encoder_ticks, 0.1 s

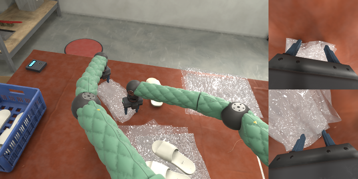R joints 82 -22 -104 48 91 -74 46, 757 452 13, 2 3 -100, 43 -90 -2, 57. L joints 83 46 -104 43 101 -73 42, 956 679 13, 1 0 -100, 72 -69 0, 79. Torso joints 490. Camera -11 397 1004, 69 4 -72, 13 -99 7
2982,1797,860,2597,3084,1204,2569,57,2998,2569,862,2536,3192,1219,2530,79,490

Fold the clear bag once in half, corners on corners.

2981,1794,856,2594,3080,1205,2567,63,2994,2563,857,2529,3186,1220,2534,80,490
